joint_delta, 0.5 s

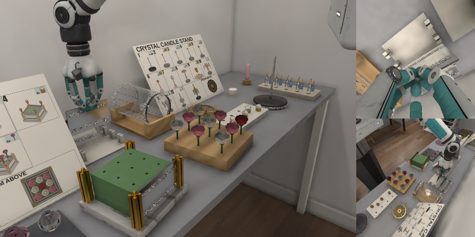R joints -5 74 52 0 54 22, 762 57 148, 0 0 -100, 95 -31 0, 10, tips 0 -10 147, 10 -3 148, 8 12 147, -8 12 147, -10 -3 148. Torso joints 880. Base. Camera 214 624 431, 38 -83 -41, -91 -40 -3

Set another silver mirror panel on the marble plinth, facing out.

R500490507500506500490t500504498i494503496m497495498r503494497l506503496
